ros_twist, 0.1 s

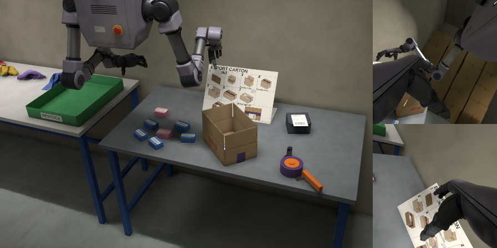R 453 -305 1120, -4 -11 -99, 89 44 -9, 96, tips 15 -9 124, 26 102 125, 5 103 126, -11 40 66, -27 38 60. L 112 15 1224, -75 -64 -18, -53 74 -42, 96, tips 15 12 123, 26 -104 125, 5 -107 125, -16 -107 121, -40 -102 103. Base. Camera -1523 -926 2043, 78 32 -54, 34 -94 -7

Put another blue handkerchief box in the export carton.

right_twist: {linear: {x: -0.142, y: 0.060, z: -0.169}, angular: {x: -0.04, y: 0.25, z: 0.58}}
right_gripper: {position: 0.096}
right_thumb: {thumb_x: 0.000, thumb_y: 0.000, thumb_z: 0.000}
right_index: {index_x: 0.000, index_y: 0.000, index_z: 0.000}
right_middle: {middle_x: 0.000, middle_y: 0.000, middle_z: 0.000}
right_ring: {ring_x: 0.000, ring_y: 0.000, ring_z: 0.000}
right_little: {little_x: 0.000, little_y: 0.000, little_z: 0.000}
left_twist: {linear: {x: 0.000, y: 0.000, z: 0.000}, angular: {x: 0.00, y: 0.00, z: 0.00}}
left_gripper: {position: 0.096}
left_thumb: {thumb_x: 0.000, thumb_y: 0.000, thumb_z: 0.000}
left_index: {index_x: 0.000, index_y: 0.000, index_z: 0.000}
left_middle: {middle_x: 0.000, middle_y: 0.000, middle_z: 0.000}
left_ring: {ring_x: 0.000, ring_y: 0.000, ring_z: 0.000}
left_little: {little_x: 0.000, little_y: 0.000, little_z: 0.000}
cmd_vel: {linear: {x: 0.000, y: 0.000}, angular: {z: 0.00}}
